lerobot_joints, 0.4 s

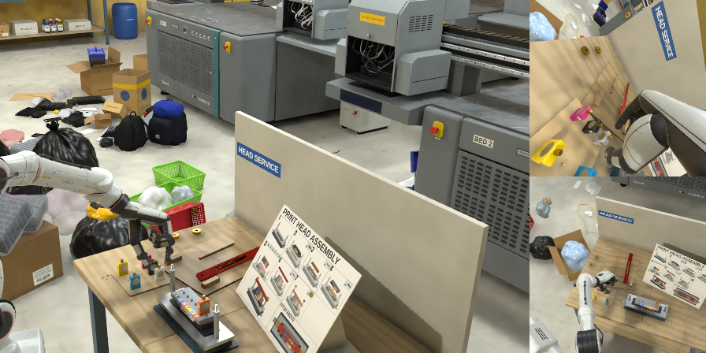R joints -43 3 116 -68 57 36, 531 240 77, 12 -44 -89, 97 26 0, 25, tips 21 34 176, 22 99 178, 9 61 105, -14 57 94, -30 55 85. Torso joints 364. Base. Camera 229 -1426 1055, 33 86 -39, 94 -35 3
{"j1.pos": -43.2, "j2.pos": 2.9, "j3.pos": 116.1, "j4.pos": -68.4, "j5.pos": 56.7, "j6.pos": 36.2, "grip.pos": 18, "thumb_x.pos": 21.1, "thumb_y.pos": 34.1, "thumb_z.pos": 176.2, "index_x.pos": 21.5, "index_y.pos": 99.1, "index_z.pos": 178.2, "middle_x.pos": 8.7, "middle_y.pos": 61.4, "middle_z.pos": 105.0, "ring_x.pos": -13.8, "ring_y.pos": 57.0, "ring_z.pos": 93.9, "little_x.pos": -30.0, "little_y.pos": 55.2, "little_z.pos": 84.6, "t1.pos": 364.0, "forward.pos": 0.0, "left.pos": 0.0, "turn_left.pos": 0.0}

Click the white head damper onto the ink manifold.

{"j1.pos": -42.7, "j2.pos": 5.0, "j3.pos": 118.5, "j4.pos": -70.5, "j5.pos": 53.0, "j6.pos": 42.0, "grip.pos": 18, "thumb_x.pos": 21.2, "thumb_y.pos": 34.1, "thumb_z.pos": 176.3, "index_x.pos": 21.9, "index_y.pos": 98.8, "index_z.pos": 178.1, "middle_x.pos": 8.3, "middle_y.pos": 61.6, "middle_z.pos": 104.7, "ring_x.pos": -13.6, "ring_y.pos": 57.0, "ring_z.pos": 93.5, "little_x.pos": -30.1, "little_y.pos": 55.9, "little_z.pos": 84.0, "t1.pos": 364.0, "forward.pos": 0.1, "left.pos": 0.0, "turn_left.pos": 0.0}
